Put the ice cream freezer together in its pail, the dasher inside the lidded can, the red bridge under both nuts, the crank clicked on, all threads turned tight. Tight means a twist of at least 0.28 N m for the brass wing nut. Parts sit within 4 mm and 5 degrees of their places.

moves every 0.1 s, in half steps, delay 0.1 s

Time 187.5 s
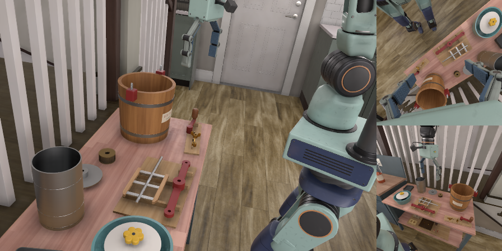C528 R517566476500600500446500416138e598467457

hold
B505501500
B518503500
B534506500
B545508500
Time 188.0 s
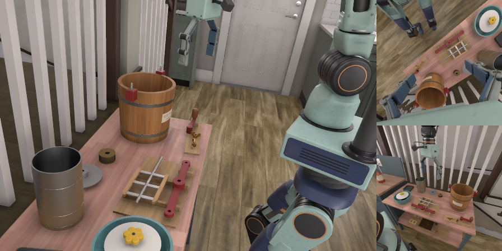C528 R510566479499600500446500416138e592467460

B546508500
B535506500
B519503500
hold
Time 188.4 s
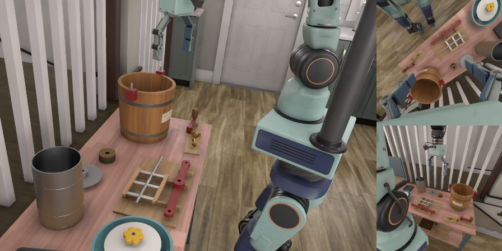C528 R495567485500600500446500416138e577467466

hold
hold
hold
hold
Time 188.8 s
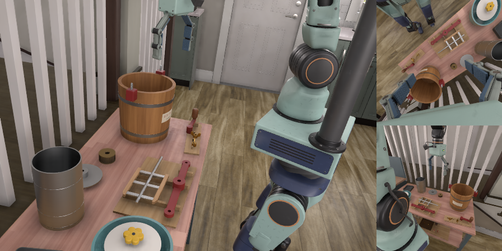C528 R496566485500600500446500416138e577467466

hold
R490506490
R475516475500496500500
R454528452500488500500
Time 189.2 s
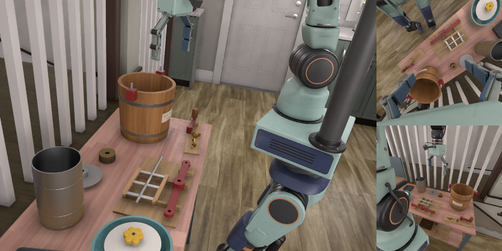C528 R493568482500600500447500415138e575468466

R438538436500482500500
R425546425500476500500
R421546422500472500500
R422546419500470500500
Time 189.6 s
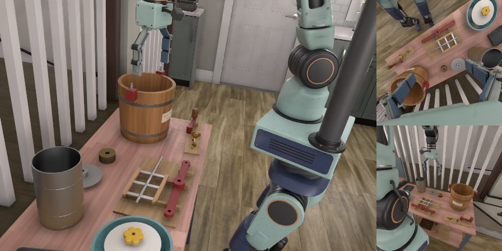C528 R478577467501600500462501407138e559472463

R421548418499470503500
R420548420499470503500
R421546422499470503500
R420546420499470503500
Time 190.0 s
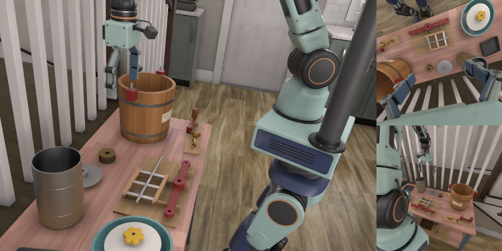C528 R462587450501600501484501401138e542482457

R420546420499470503500
R420548420498472501500
R421550422498476501500
R422554424499474503500
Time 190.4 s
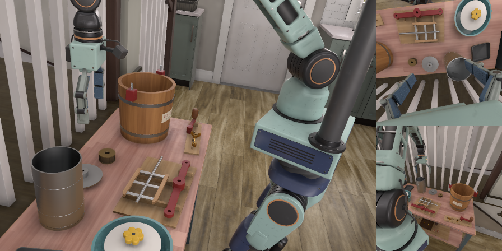C528 R445598432501600500505500400138e525499450

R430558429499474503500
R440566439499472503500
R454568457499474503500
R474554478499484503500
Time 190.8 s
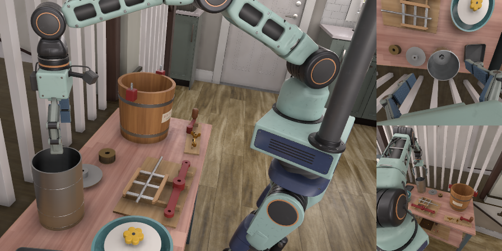C528 R432612419501600500525500403138e513520444

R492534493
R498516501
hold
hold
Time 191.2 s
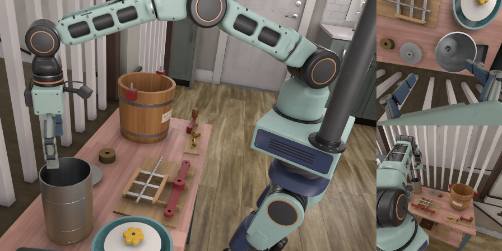C528 R431617418500600500527500404138e512523443

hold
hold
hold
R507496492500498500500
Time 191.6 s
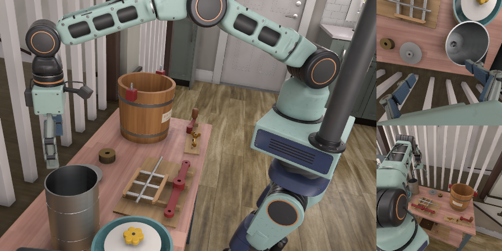C528 R431617418500600500527500404138e512523443

R516490480
R531482460500496500500
R541482450500492500500
R541494450500488500500
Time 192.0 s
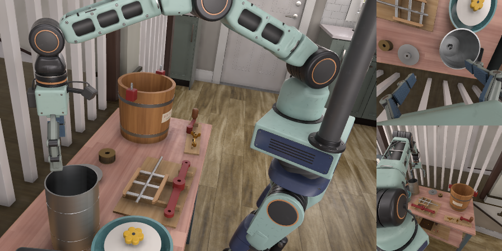C528 R437614411500600500530500405138e516517440

R536510458500486500500
R521520475
R505518493
R499512503
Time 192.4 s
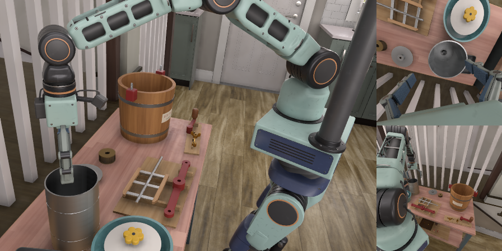C528 R442617405500600500536500407138e518515438

hold
R500500500
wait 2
R505494493500498500500
R514490483500496500500
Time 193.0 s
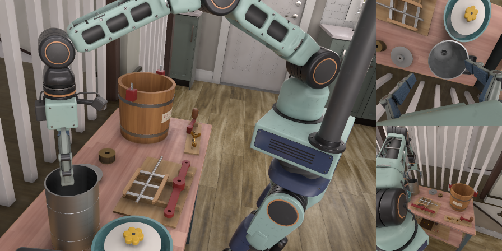C528 R442617405500600500536500407138e518515438

R523490471500494500500
R528494467500492500500
R519504476
R507514492
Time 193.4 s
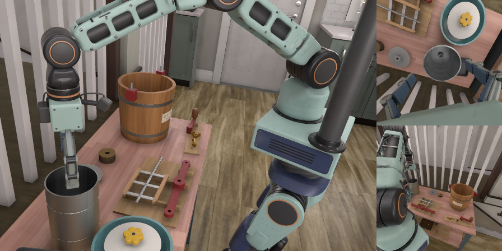C528 R447616399500600500540500409138e520512435

R500514500
hold
hold
hold
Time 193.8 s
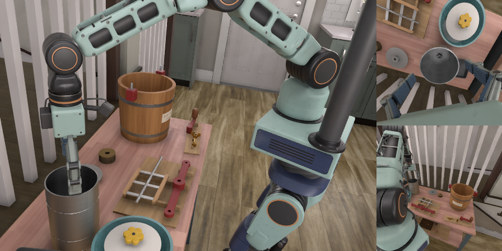C528 R447618399500600500540500409138e520513435

hold
R500514500
R500528500502498499500
R500542500
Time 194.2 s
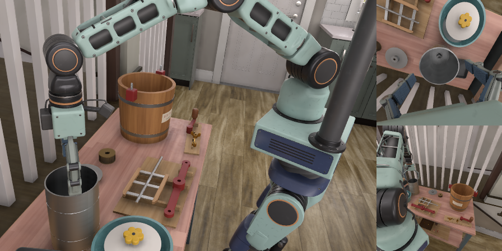C528 R447620399500600500541500409138e519514435

R500546500500500500500
R500538500
R500526500
R500512500
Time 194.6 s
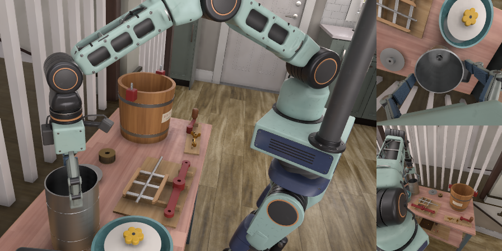C528 R447628399500600500541500409138e517518434

R500504500
hold
R500500500500500500469
R500500500
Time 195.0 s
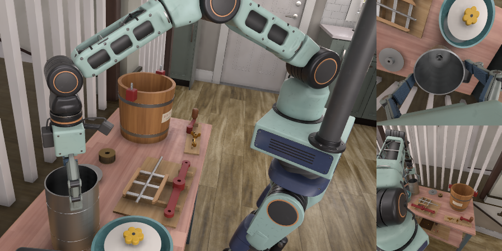C528 R447629399500600500541500409136e517519434

hold
hold
hold
hold
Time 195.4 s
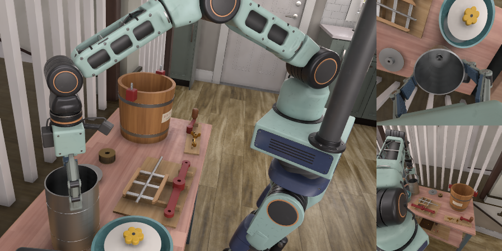C528 R447629399500600500541500409119e517519434

hold
hold
R500484500
R500462500
R498424501500502500500
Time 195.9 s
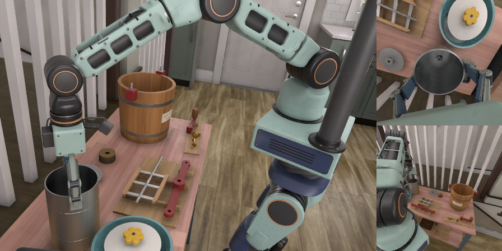C528 R447627399501600500541500409119e518517434

R500392504500504500500
R504378516500508500500
R507378530498512501500
R510390552500516500500e537436526
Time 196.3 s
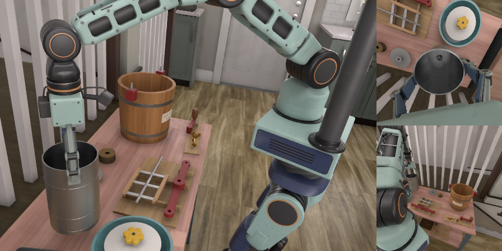C528 R447605401501600500537500407119e523506438

R513398570500520500500e540436531
R516416589500520500500
R519434601500518500500
R520446612502518499500
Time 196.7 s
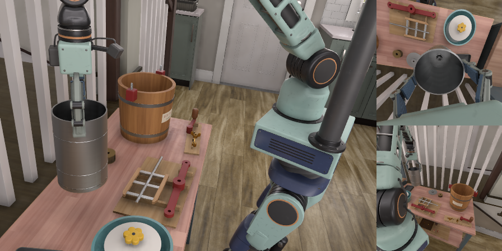C528 R450586417500600499524499403119e532492447

R521454614502518499500
R522458616502516499500
R521460614502516499500
R521460614502518499500
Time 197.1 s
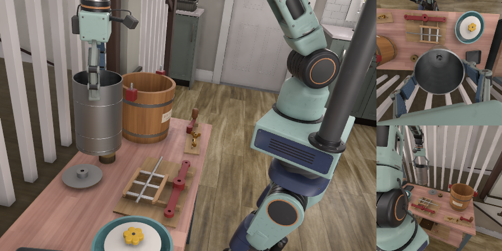C528 R454576442501600500511500401119e540484457

R521460614500516500500
R521460614500516500500
R521458614503516501500
R521458614502516499500
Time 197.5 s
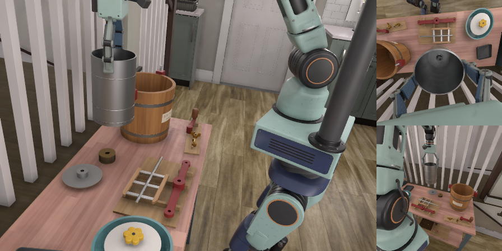C528 R459568467500600499498499400119e546479465

R523458613500516500500
R522460616500516500500
R521460614503516501500
R520458612503518501500
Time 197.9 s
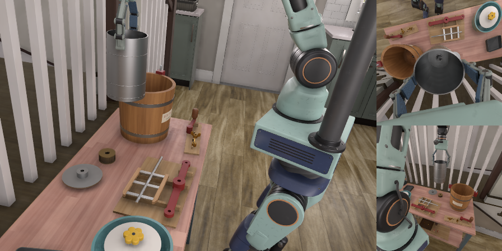C528 R463559492501600499486499401119e548478473

R519458615502518499500
R520460617500516500500
R521464618501516502500
R522472616503520501500
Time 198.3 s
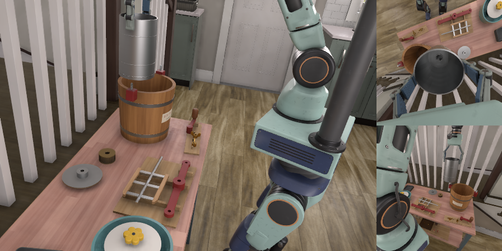C528 R467551517501600499474499403119e547481482

R522490616502522499500
R516532601500524500500
R515570585503526501500
R510598552502522499500
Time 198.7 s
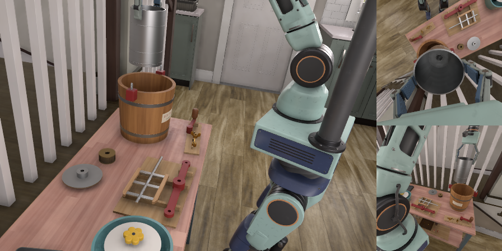C528 R471554541500600499458499409119e543486491

R504614520502520499500
R500622504500518500500e478518498
R499620498500516500500e472522499
R500622500499514498500
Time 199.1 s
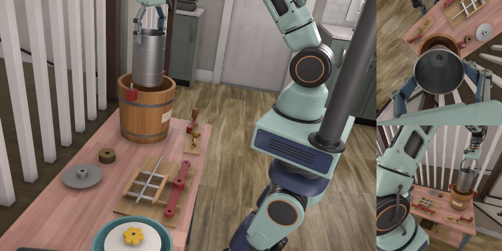C528 R472579546500600500445500417119e539490492

R500616500499512498500
R501606497
R501592497500504500500
R502572499
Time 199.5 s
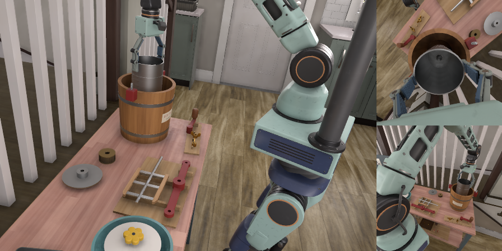C528 R472603546500600499439500421119e533497495

R500552500
R499538498
R499526498
R502512499
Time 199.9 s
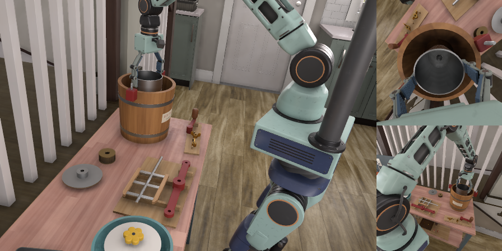C528 R472615546501600499438500421119e530501497

hold
R500496500
hold
hold
hold
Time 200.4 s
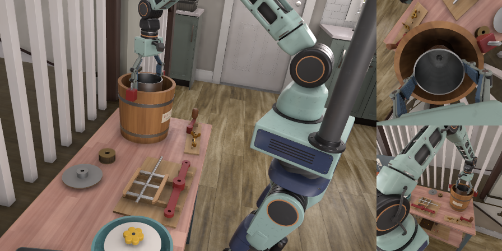C528 R473616546501600499438500421119e530501497

R500508500
R502520499503500501500
R502526499
R502522499
R500518500
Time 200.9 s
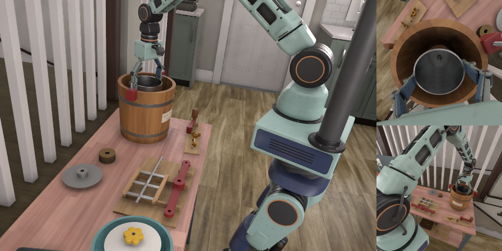C528 R473621545500600501438501421119e529503497

R500516500
hold
hold
hold
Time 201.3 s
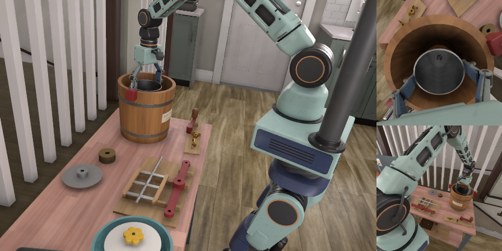C528 R473624545500600500438500421119e528504498

R500500500500500500512
hold
hold
hold
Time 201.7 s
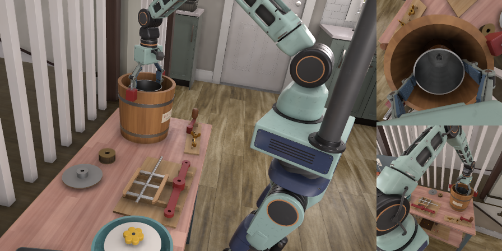C528 R473624545500600500438500421132e528504498

hold
hold
R502484499
R502464499
R500440500
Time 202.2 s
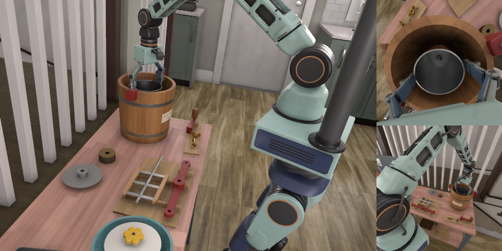C528 R473621545500600500438500421131e529502497

R501426497498502501460
R504410486491514500460
R511404469485528501460
R521428434478540501460
